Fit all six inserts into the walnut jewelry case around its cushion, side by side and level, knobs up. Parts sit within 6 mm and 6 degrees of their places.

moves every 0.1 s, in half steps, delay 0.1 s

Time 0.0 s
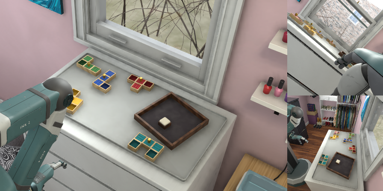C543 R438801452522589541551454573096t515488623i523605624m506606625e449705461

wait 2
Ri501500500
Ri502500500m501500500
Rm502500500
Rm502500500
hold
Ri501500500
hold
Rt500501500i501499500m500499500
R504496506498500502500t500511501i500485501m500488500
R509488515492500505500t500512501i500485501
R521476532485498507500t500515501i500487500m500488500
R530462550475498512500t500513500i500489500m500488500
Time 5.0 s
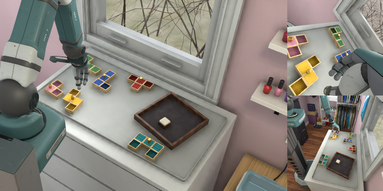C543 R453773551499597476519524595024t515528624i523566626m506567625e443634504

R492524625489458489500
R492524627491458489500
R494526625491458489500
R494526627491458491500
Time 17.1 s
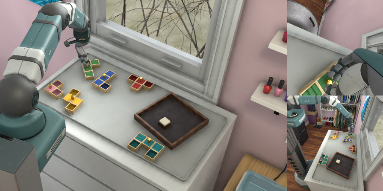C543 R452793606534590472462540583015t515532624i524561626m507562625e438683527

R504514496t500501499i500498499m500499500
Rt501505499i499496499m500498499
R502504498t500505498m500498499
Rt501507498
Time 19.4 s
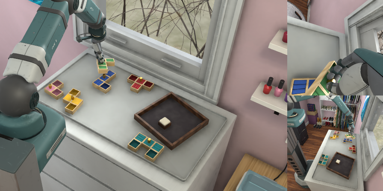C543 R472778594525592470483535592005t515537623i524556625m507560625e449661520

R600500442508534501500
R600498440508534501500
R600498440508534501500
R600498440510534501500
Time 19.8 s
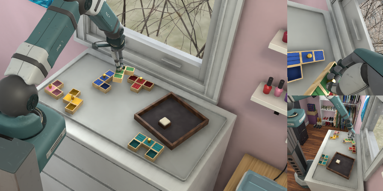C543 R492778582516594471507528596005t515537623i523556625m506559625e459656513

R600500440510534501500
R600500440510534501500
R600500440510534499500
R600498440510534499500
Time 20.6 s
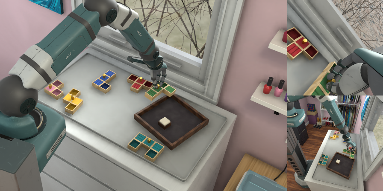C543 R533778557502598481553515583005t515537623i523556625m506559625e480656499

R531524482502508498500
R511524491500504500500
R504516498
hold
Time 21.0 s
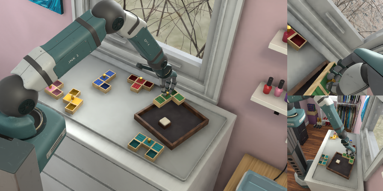C543 R541783552500599484561513579005t515537623i523556625m506559625e484660497

R500502498
hold
Rt500506498m500494497
hold
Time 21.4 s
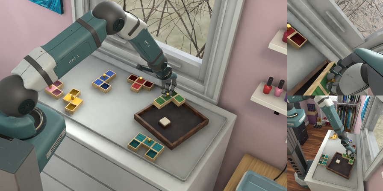C543 R541784552500599484561513578005t515537623i523556625m506559625e484661497

R500500498504504498500
R500502496508508497500
R500504496508510497500
R500508496506508500500
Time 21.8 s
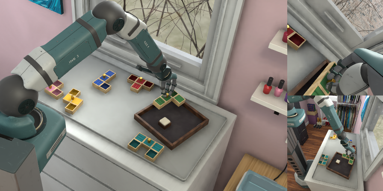C543 R541784552501599487563510577005t515537623i523555625m506559625e484660497

R500510498
R500508500
R500508500
R500508500
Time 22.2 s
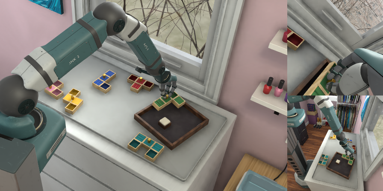C543 R541786552500599489566508575005t515537623i523555625m506559625e485661497

R500510500
R500510498
R500510498
R500510500
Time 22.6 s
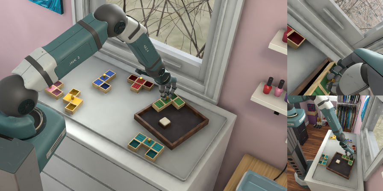C543 R541788552501599489566508575005t515537623i523555625m506559625e485663497

R500510500
R500508500
R498508502
R498508506502500500500
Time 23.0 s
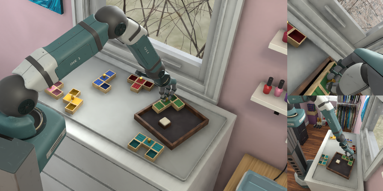C543 R541790552500599489566508575005t515537623i523555625m506559625e486665498

R499506508
R497506508
R497506508
R497508508
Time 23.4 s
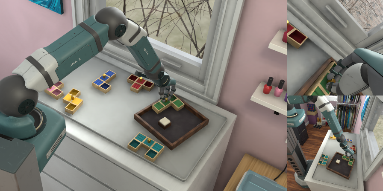C543 R540792553500600490566507575005t515537623i523555625m506559625e486666499

R496508506500500502500
R498508506
hold
R498500502
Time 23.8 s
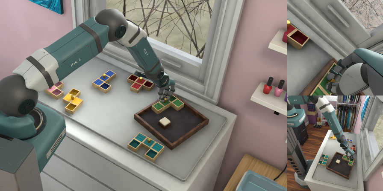C543 R540794555500600490566508575005t515537623i523555625m506559624e486668499

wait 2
Rt500505499i500499500m500496498
Rt500502500i500499500m500499500
R500496502t500499500i500501500m500501500
R500490502t500497500i500503500m500503500
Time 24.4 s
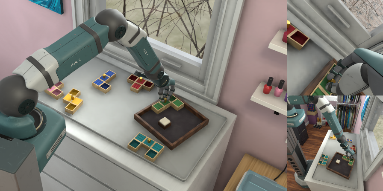C543 R540794555500600490566508575006t515536624i523555625m506559624e486668499

R500484500t500495500i500506500m500505500
R498476498t500492500i500509500m500507500
R492468499498498500500t500494500i500508500m500505500
R480464502498494500500i501506501m500502501
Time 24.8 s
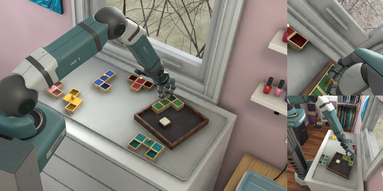C543 R540790555500600490566508575016t515531624i523560625m506564624e485665499

R450476502494486500500
R420490502490478501500m500500501
R398498502486470501500
R386500503484466501500
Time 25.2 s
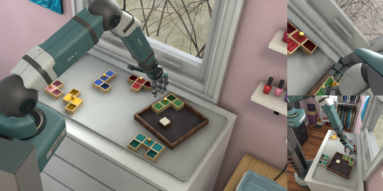C543 R529785555501599486558511581023t515528624i524566626m506566625e480658500

R380500503484462501500
R378502504484460501500
R376502504484460501500
R376500504486460501500
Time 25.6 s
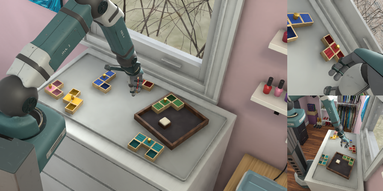C543 R505785555507597476534521592024t515528624i524566626m506566625e470651504

R376500504486458499500
R374500504486456499500
R374502502484454499500
R374502502486454499500
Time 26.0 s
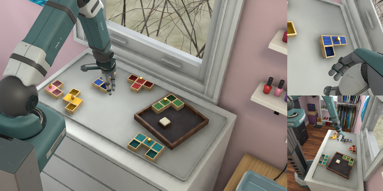C543 R479785555516594469504531595024t515528624i524566626m506566625e457647509

R372502504486452499500
R376504502486452499500
R392510500488458499500
R412518501492466499500
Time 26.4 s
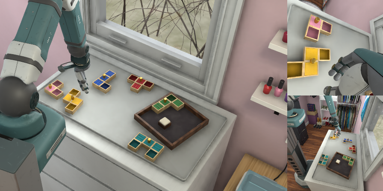C543 R453785555529590467471541586024t515528624i524566626m506566625e442645513

R444520500496478498500
R472516500498490500500
hold
R496502500
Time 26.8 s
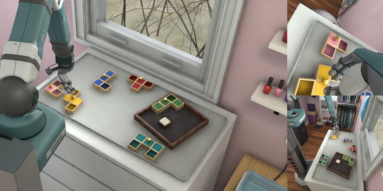C543 R441789555536588470456545578024t515528624i524566626m506566625e434648516

hold
hold
R504510498t500504501i500494500m500495500
R508522495500502500500
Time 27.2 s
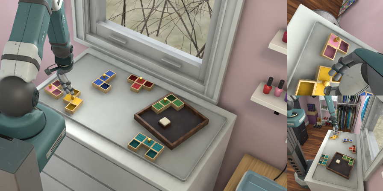C543 R440789555536588469456545578024t515528624i524566626m506566625e434648516

R510524493m500495500
R508522493500502500500t500503499i499497499m500498499
R506518496t500502500i500500499m500499500
R504514498
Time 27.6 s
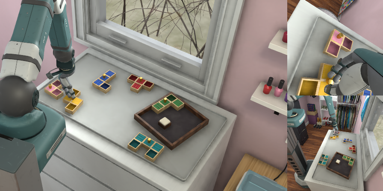C543 R442794553535588469457545579014t515531625i524560626m506561625e435652518

Rt500501500i500501500
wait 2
R502504498i500504502m500495500
hold
Rm500494500
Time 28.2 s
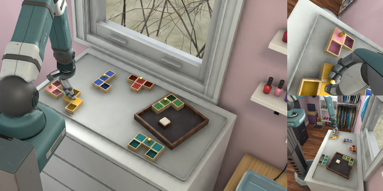C543 R442796553535588469458545579012t515532625i523558624m506560626e435653519

R504502498500502500500t500504499i501503501m500499499
R504494498t501508498i500501500m500498498
R504482498500504500500t501512497i500499500m500496497
R506466500502514502500i499496498
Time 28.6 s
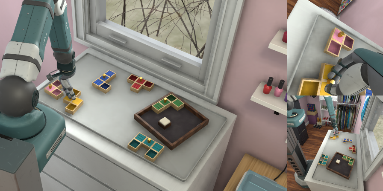C543 R442795553535588469458545579010t515533624i523559625m506558626e435653518

R508456499504528506500i499494498m500494497
R510466499507544510500t500507498
R514482501509556511500
R516492501509562513500
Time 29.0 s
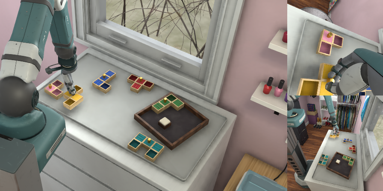C543 R443788553525591466474540588007t516536624i523559625m506558626e437646515

R518496501511564515500
R518500497511564515500
R516500495511564517500
R516502497513564517500
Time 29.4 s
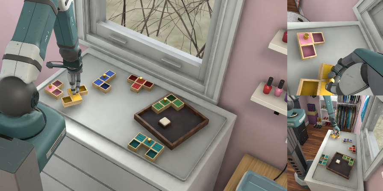C543 R445787553498595467513533594007t516536624i523559625m507558626e440645513

R516504497513560517500
R514512495511550515500
R510522495507538511500
R506530498505522508500
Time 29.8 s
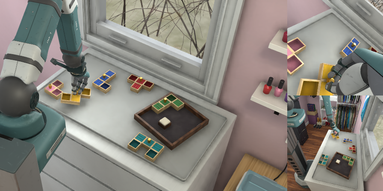C543 R447788553474595482549528582007t516536624i523559625m507558626e444646513

R504530500
R502522500502502500500
R502514498
R500506498500500500500
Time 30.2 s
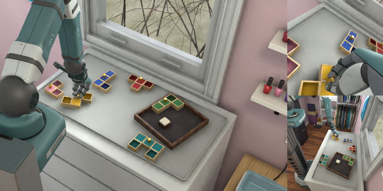C543 R448794553470595487556528578007t516536624i523559625m506557625e445651516

R500502500
hold
hold
Rt500506498i499496499m500497499
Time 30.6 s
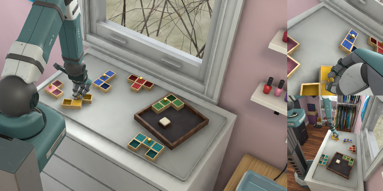C543 R448795553470595488556528578007t516536624i523559625m506556625e446652516

R500498500t500502500i500499500m500499500
R502494500t500499500i500501500m500501500
R502490500t500497500i500503500m500504500
R500486500t500495500i500505500m500506500
R500482500t500492500i500508500m500510500
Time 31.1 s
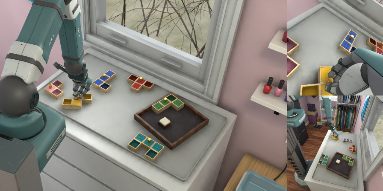C543 R448794553470595488556528578011t515534624i523561625m506558625e446651515

R500480502498498500500t500494500i500504500m500507500
R500480502498492498500t500497500
R496488506495476492500
R495496508493458487500
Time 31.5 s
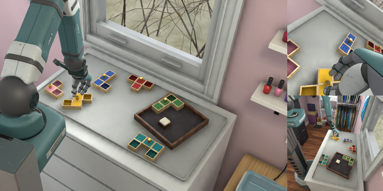C543 R448789553472595485553528580024t515527624i523566625m506566625e445647514

R493498513491446483500i500501501
R491500511489442483500
R493500509491454487500
R496500504495470490500
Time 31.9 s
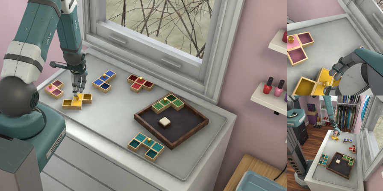C543 R448789555492595471522530593024t515527624i523567626m506566625e443647514

R498500502498486496500
R498500500
hold
hold
R500510496t500505500i500494500m500496501
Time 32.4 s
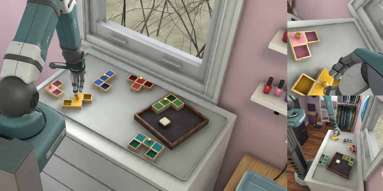C543 R447789555498595469514531594024t515527624i523567626m506566625e442647514

R497522492
R497526492t500505500m500496500
R500522494t500503499i500497499
R500518494t500506498i500496498m500497498
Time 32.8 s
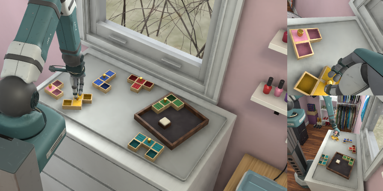C543 R447793554498595469514531594015t515532624i523561626m506563626e442650516

R500512496t500501500i500499500m500499500
Rt500504499i500497499m500497499
R500502500t500507498i499496499m500496499
hold
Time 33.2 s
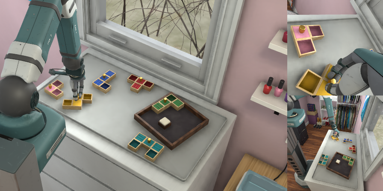C543 R447796553498595469514531594010t515534624i524559625m506561625e442652517

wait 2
R500502500
Rt501507498
R500500500
R500492500
R500480500
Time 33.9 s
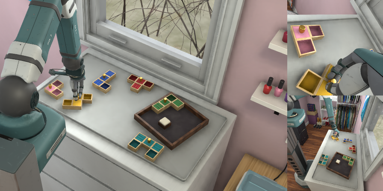C543 R447796553498595469515531594008t515536623i523557624m507560624e442652517

R500458500
R502442498
R512436497500502500500i500497499m499496498
R526440498502506500500
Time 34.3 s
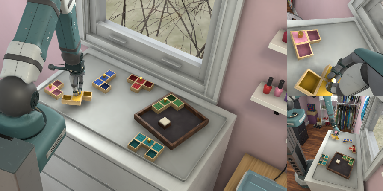C543 R447788553498595469515531594007t516537623i523557624m507560625e442646513

R554456494502516500500
R583474489504524500500
R605488488506528500500t500505499
R615496487506530500500
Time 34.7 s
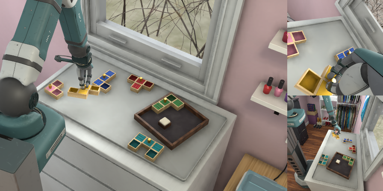C543 R458778552495596472525529593006t516537623i524557624m506559624e447638507

R619500487506530498500
R619500485506528498500
R619500485506528498500t499506498i499497499
R619500485508526497500
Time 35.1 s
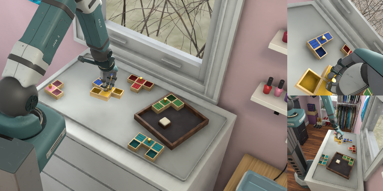C543 R482778550490597478545524586006t516537623i524557624m506559624e459640502

R619500485508526495500
R619500485506524496500m500496499
R617500485506524496500
R617500483506522496500
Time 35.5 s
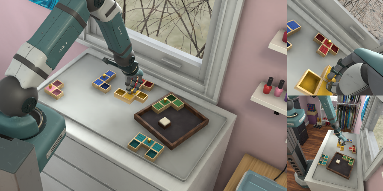C543 R507778547488598485561520576006t515537623i523557624m506560624e471644498

R617498483506522496500
R617498485506520496500
R615500485506520496500
R613500485506518494500
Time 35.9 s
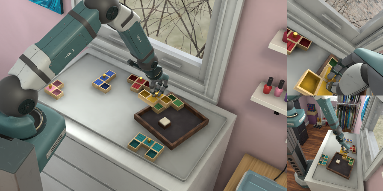C543 R532778545488599490574515566006t515537623i523556624m506560625e481650493

R603504486506516494500
R587510489506514496500
R558520493
R528528496502504498500
